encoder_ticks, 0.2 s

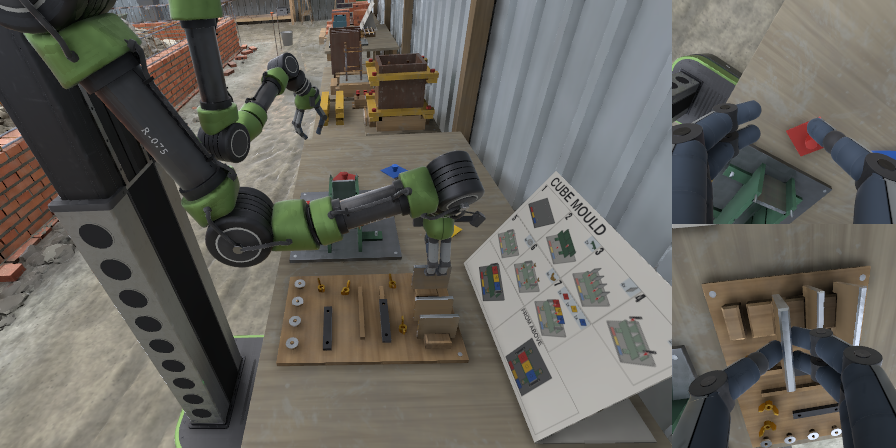R joints -6 15 90 34 -98 103, 553 -122 979, 1 -10 -99, 0 -99 10, 1, tips 0 -7 144, 12 11 146, -12 11 146. L joints 68 -11 124 24 -80 145, 254 528 1013, 0 0 -100, 87 50 0, 39, tips 0 29 145, 12 -27 147, -12 -28 147. Torso joints 772. Base. Camera 390 -656 1500, -5 80 -60, 100 2 -6
1978,2213,3070,2439,933,3217,1,0,-7,144,12,11,146,-12,11,146,2821,1920,3460,2319,1135,3697,39,0,29,145,12,-27,147,-12,-28,147,772,0,0,2048

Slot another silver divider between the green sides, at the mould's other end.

1977,2217,3087,2441,914,3231,0,0,21,126,12,-14,133,-12,-13,134,2822,1919,3459,2319,1135,3697,39,0,29,145,12,-27,147,-12,-27,147,772,0,0,2048
